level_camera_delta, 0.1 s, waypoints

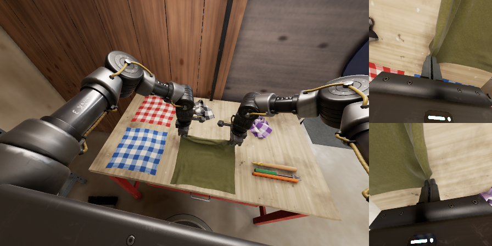R 250 646 396, 1 100 6, 17 -6 98, 2. L 3 644 448, 2 100 7, -18 7 -98, 2. Base. Camera 1540, 0 77 64, 100 0 0

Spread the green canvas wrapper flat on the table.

R503509512499500500498 L502509512499500501498 B500500500
